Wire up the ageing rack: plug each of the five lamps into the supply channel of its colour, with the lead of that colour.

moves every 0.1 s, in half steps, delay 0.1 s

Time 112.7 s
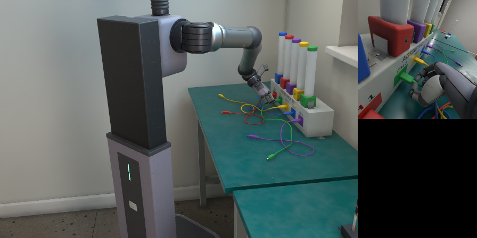C522 R601654659553585505511500401001t515529590i516547591m506537557r492534552e568572624

Ri499503500m500499503
hold
R498496499
R491484498
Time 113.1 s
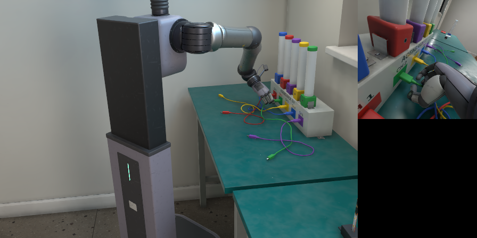C522 R601654659553585505511500401007t515525591i515554591m506537562r492534556e568572623

R487472499
R483464498
R483464498
R487474499
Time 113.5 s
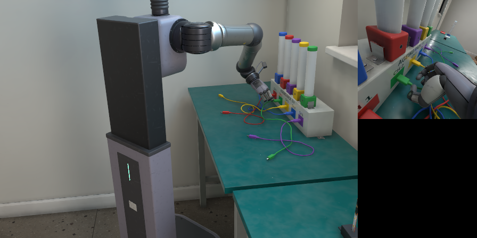C522 R599649659553585506511500401007t515525591i515554591m506537562r492534556e569567622

R492486500
hold
hold
hold
B501504500
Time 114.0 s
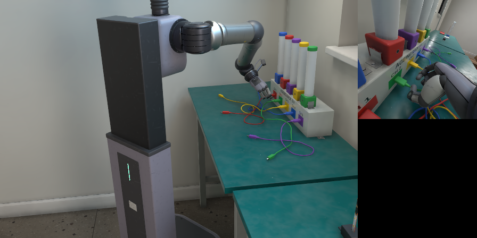C522 R598647659553585506511500401007t515525591i515554591m506537562r492534556e569566622

B502517500
R496498501 B503532500
B504542500
R491496506 B504542500
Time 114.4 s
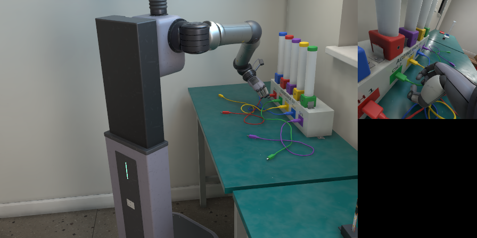C522 R593647665552585506511500401007t515525591i515554591m506537562r492534556e562566632

B503532500
B501515500
hold
hold
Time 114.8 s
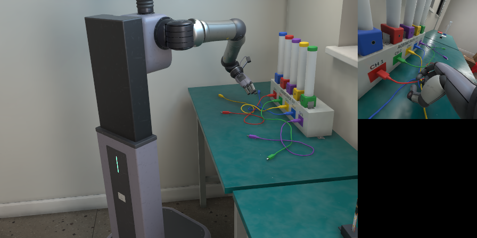C522 R584647675553585505511499401007t515525591i515554591m506537562r492534556e556566638

hold
hold
hold
hold
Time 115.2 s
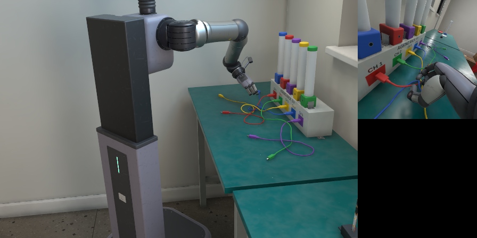C522 R585647674552585505511500401007t515525591i515554591m506537562r492534556e557566638

hold
R495498495500488500500
R490498492500474500500
R484496488500454500500
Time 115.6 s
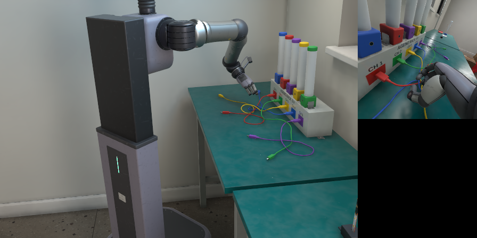C522 R585647674552585507515500401007t515525591i515554591m506537562r492534556e557565637

R481496482500440500500
R478494479500430500500
R477496477500426500500
R477496477500426500500
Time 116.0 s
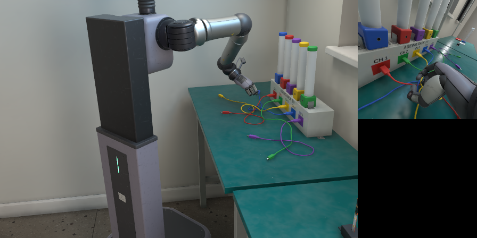C522 R582647672548585522543499410007t515525591i515554591m506537562r492534556e560559633

R475496478499424502500
R475496478499424502500
R475496478500424500500
R477496477500424500500
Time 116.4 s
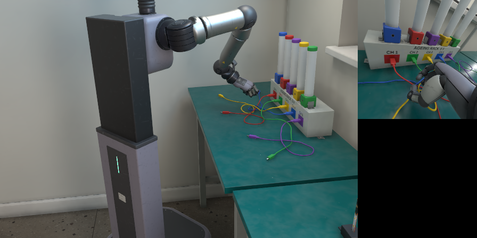C522 R578646669533585541578499438007t515525591i515554591m506537562r492534556e563551626

R478496479500424500500
R478498481500424500500e517476441
R476498482500424500500
R476498482500424500500
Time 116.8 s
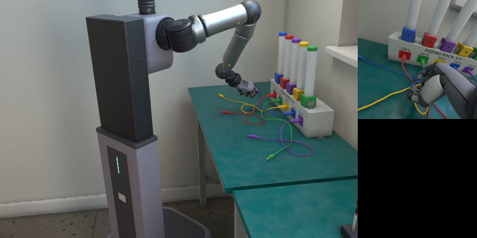C522 R574646665509585552599499483007t515525591i515554591m506537562r492534556e567545615

R476498482498424501500
R478498481500424500500
R479498483500424500500
R479500483500424500500
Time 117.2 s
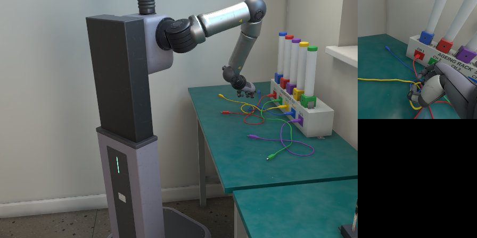C522 R570646662489585551597500523007t515525591i515554591m506537562r492534556e568543608

R477500483500424500500
R477500483500422500500
R475502484500424500500
R479502485500436500500e501554388
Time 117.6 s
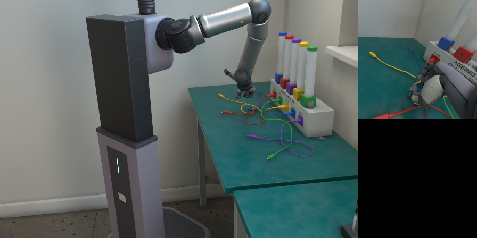C522 R566646659467585541578500563007t515525591i515554591m506537562r492534556e570543595

R484504486499450498500e494568386
R492504488499462496500e496536441
R497504488498468494500e502494514
R488510493499460496500e507458587
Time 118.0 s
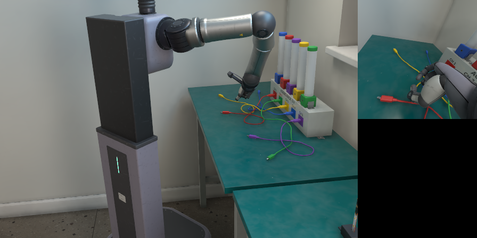C522 R562647656456585528553500585007t515525591i515554591m506537562r492534556e570552578

R475520492498448499500e506460623
R469532492498448501500e504484613
R469540494499462502500e503514574
R476536496
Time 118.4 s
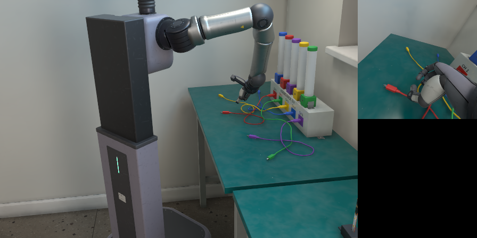C522 R560650654452586515529499596007t515525591i515554591m506537562r492534556e571547594

R485524498500492500500
hold
hold
R499498502500500500500
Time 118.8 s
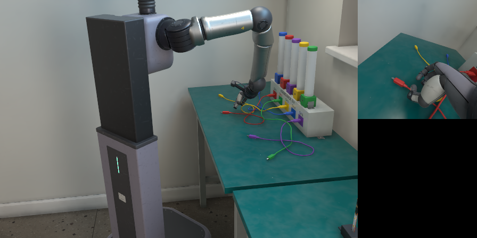C522 R557655654450586511521500598007t515525591i515554591m506537562r492534556e571551598

R498498501
hold
R498500501
R490510503
R485520504
